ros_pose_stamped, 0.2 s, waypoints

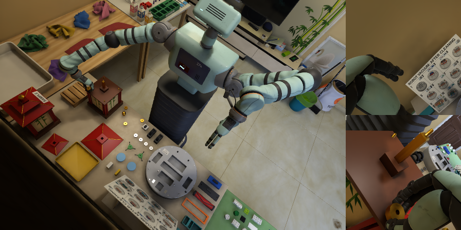R 371 -472 197, -1 0 -100, -30 95 0, 18, tips 12 22 104, 20 52 106, 5 52 105. L 365 292 640, 1 0 -100, -100 -1 -1, 81, tips 13 10 103, 18 -89 104, 3 -90 105. Base. Camera 816 234 1320, -51 -15 -85, -59 77 22
right_pose: {position: {x: 0.3714, y: -0.4717, z: 0.1974}, orientation: {x: 0.151, y: -0.989, z: -0.001, w: 0.003}}
right_gripper: {position: 0.0177}
right_thumb: {thumb_x: 0.0123, thumb_y: 0.0218, thumb_z: 0.1045}
right_index: {index_x: 0.0203, index_y: 0.0524, index_z: 0.1058}
right_middle: {middle_x: 0.0053, middle_y: 0.0518, middle_z: 0.1051}
left_pose: {position: {x: 0.3654, y: 0.2921, z: 0.6402}, orientation: {x: -0.709, y: 0.705, z: -0.002, w: 0.002}}
left_gripper: {position: 0.0806}
left_thumb: {thumb_x: 0.0127, thumb_y: 0.0104, thumb_z: 0.1033}
left_index: {index_x: 0.0178, index_y: -0.0890, index_z: 0.1043}
left_middle: {middle_x: 0.0035, middle_y: -0.0895, middle_z: 0.1052}
base: {forward: 0.0000, left: 0.0000, turn_left: 0.000}

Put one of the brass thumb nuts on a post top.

right_pose: {position: {x: 0.3715, y: -0.4715, z: 0.1968}, orientation: {x: 0.147, y: -0.989, z: 0.001, w: 0.001}}
right_gripper: {position: 0.0035}
right_thumb: {thumb_x: 0.0143, thumb_y: 0.0358, thumb_z: 0.1005}
right_index: {index_x: 0.0183, index_y: 0.0434, index_z: 0.1028}
right_middle: {middle_x: 0.0053, middle_y: 0.0478, middle_z: 0.1031}
left_pose: {position: {x: 0.3652, y: 0.2923, z: 0.6403}, orientation: {x: -0.707, y: 0.707, z: 0.000, w: -0.001}}
base: {forward: 0.0003, left: 0.0007, turn_left: 0.000}
